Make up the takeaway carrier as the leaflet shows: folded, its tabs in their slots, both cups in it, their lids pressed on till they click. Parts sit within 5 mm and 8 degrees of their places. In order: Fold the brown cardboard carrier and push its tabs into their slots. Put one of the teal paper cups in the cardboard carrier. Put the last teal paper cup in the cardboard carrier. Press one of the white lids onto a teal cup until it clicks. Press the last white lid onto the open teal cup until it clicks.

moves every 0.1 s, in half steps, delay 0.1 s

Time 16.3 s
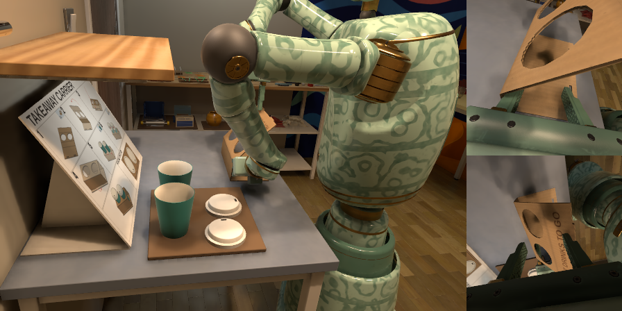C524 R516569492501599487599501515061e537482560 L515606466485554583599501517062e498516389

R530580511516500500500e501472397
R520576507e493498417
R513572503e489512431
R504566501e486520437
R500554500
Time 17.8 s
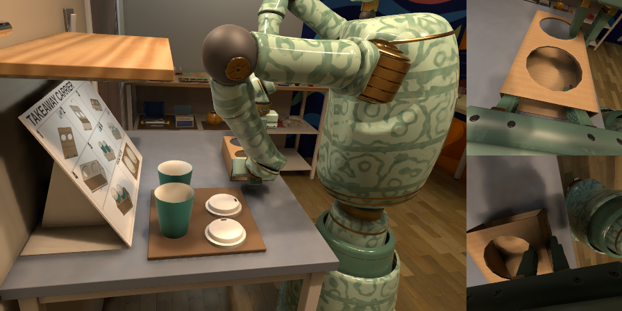C524 R523602494500600500599500515021e533482525 L514606466485554583599501517062e498516388

R493488499499500501490
R493486499
R491490498
R494492498
R496496499500500503494
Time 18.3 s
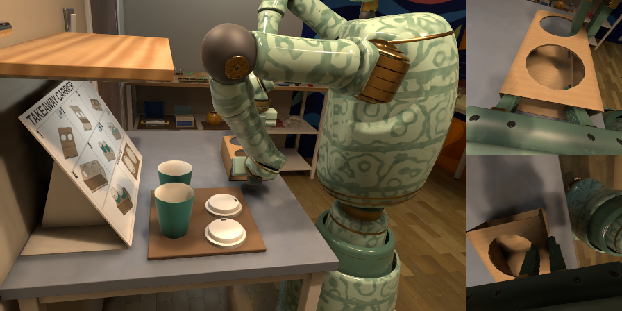C524 R522600494501600500599499515015e534481527 L514606466485554583599501517062e498516389

R499498499500500503504
hold
hold
hold
R493502499500502500500
R489506498
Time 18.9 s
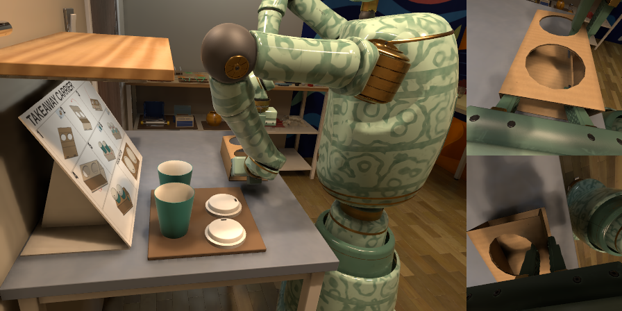C524 R522599494500600500599500515015e534481527 L514606466485554583599501517062e498516389

R491510498
R496512499
R497512497
R496512499
R496512499
